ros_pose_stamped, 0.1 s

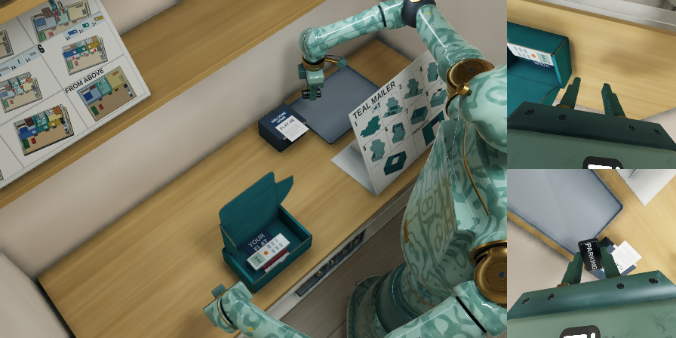R 393 -509 157, -1 0 -100, -19 98 0, 33. L 594 176 124, 23 -43 -87, 75 65 -13, 40. Base. Camera 421 614 1365, 9 -56 -83, -99 -9 -5
right_pose: {position: {x: 0.3934, y: -0.5091, z: 0.1574}, orientation: {x: 0.096, y: -0.995, z: -0.001, w: 0.004}}
right_gripper: {position: 0.0333}
left_pose: {position: {x: 0.5940, y: 0.1757, z: 0.1243}, orientation: {x: 0.385, y: 0.888, z: -0.158, w: 0.197}}
left_gripper: {position: 0.0403}
base: {forward: 0.0000, left: 0.0000, turn_left: 0.000}

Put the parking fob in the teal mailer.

right_pose: {position: {x: 0.4224, y: -0.4475, z: 0.1656}, orientation: {x: 0.113, y: -0.994, z: -0.001, w: 0.006}}
right_gripper: {position: 0.0305}
left_pose: {position: {x: 0.5941, y: 0.1759, z: 0.1239}, orientation: {x: 0.385, y: 0.888, z: -0.158, w: 0.197}}
base: {forward: 0.0000, left: -0.0001, turn_left: 0.000}
